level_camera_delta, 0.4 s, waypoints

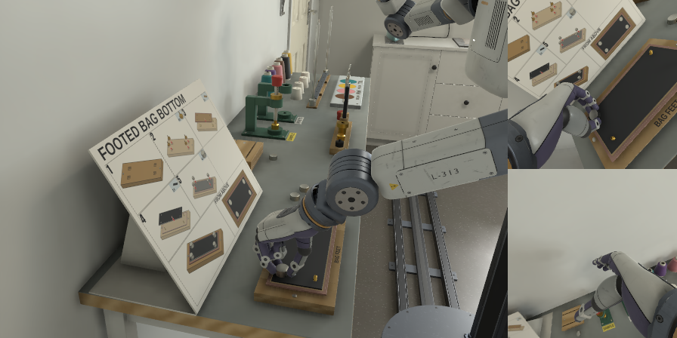R 118 56 1393, -53 57 -62, -71 11 70, 96, tips 15 -12 123, 21 106 124, 4 106 125, -13 107 122, -28 104 102. L 57 473 612, 0 100 -1, 85 0 -52, 14, tips 15 -33 124, 23 -61 125, 6 -62 125, -10 -42 56, -22 -42 51. Base. Camera 515, 1 43 90, 100 -2 0

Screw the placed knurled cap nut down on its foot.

R500500500500500500500 L498499499500568500486t499488496i499506498m500507497r500499500l501501501 B500500500
